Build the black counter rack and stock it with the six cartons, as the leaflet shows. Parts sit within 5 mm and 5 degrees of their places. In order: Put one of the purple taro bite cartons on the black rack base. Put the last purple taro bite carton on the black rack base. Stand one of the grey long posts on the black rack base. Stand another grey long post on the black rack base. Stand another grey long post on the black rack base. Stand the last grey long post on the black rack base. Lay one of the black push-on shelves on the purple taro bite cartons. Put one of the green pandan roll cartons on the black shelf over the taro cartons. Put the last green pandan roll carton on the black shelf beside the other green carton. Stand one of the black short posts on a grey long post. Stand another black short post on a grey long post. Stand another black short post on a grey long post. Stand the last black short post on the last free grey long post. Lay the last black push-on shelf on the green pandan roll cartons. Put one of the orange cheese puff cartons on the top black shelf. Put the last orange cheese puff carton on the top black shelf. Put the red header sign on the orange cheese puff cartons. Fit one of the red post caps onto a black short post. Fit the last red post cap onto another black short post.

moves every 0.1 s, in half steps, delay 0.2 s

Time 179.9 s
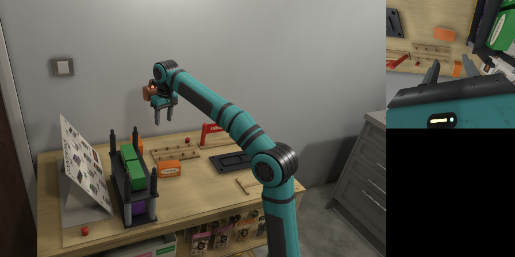C532 R491675538500600499431499427054

R626532538502458499503
R626532540500458500500
R625532539500458500504
R623532537500458500500
R623534537500458500504
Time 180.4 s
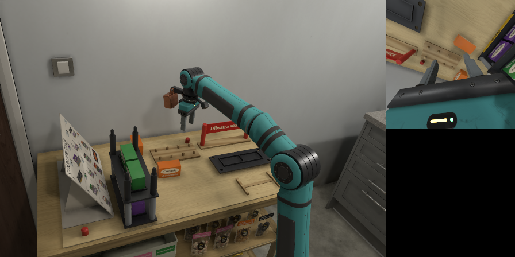C532 R514682546500600500455500411065

R624532537502458499500
R625532537502458499503
R625532538501458498500
R625532538500458498504
R624534540500460498500
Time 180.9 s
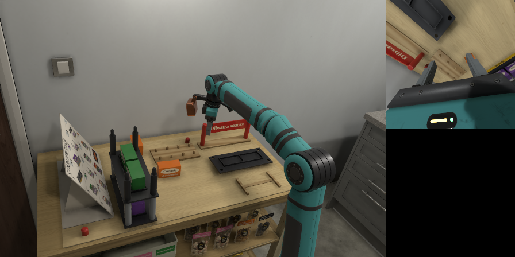C532 R544690555499600500488500401072

R622534539500460500504
R624532537500458500500
R622532536500458500500
R613530533500462498500
R600526532500466498504
